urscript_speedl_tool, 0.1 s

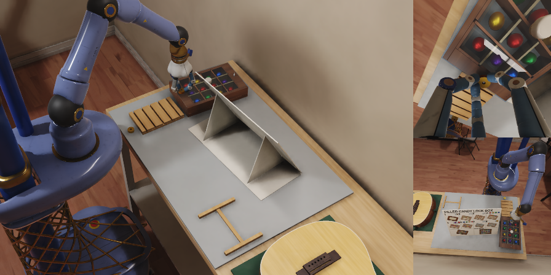R -102 1359 1514, 0 100 1, 61 1 -80, 15, tips 0 -14 145, 16 10 147, -12 -8 140. Base. Camera 1441, 0 73 68, 100 0 0

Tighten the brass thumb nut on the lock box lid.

speedl(in_tool([0.000, 0.000, 0.000, 0.01, 0.02, 0.20]), a=5)
rq_move(254)
set_thumb([0.000, 0.000, 0.000])
set_index([0.000, -0.011, -0.008])
set_middle([0.026, 0.047, 0.013])
set_base([0.000, 0.000, 0.00])
